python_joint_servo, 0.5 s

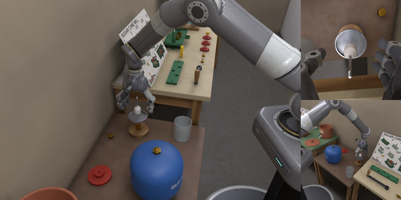R joints 30 51 -19 85 5 55 -38, 521 -422 163, 0 1 -100, 85 -53 -1, 109, tips 0 -67 176, 30 65 179, 0 65 179, -30 65 179. Torso joints 703. Base. Camera 569 497 865, -10 -80 -59, -99 12 -1
arm.servo_j([0.524, 0.895, -0.323, 1.485, 0.091, 0.964, -0.669])
arm.gripper.move(0.109)
arm.move_thumb(0.000, -0.067, 0.176)
arm.move_index(0.030, 0.065, 0.179)
arm.move_middle(0.000, 0.065, 0.179)
arm.move_ring(-0.030, 0.065, 0.179)
torso.move(0.703)
base.move(0.000, 0.000, 0.000)

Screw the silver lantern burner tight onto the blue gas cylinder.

arm.servo_j([0.543, 0.974, -0.296, 1.476, 0.138, 0.872, -0.655])
arm.move_thumb(0.000, -0.068, 0.176)
arm.move_index(0.030, 0.066, 0.179)
arm.move_middle(0.000, 0.066, 0.179)
arm.move_ring(-0.030, 0.066, 0.179)
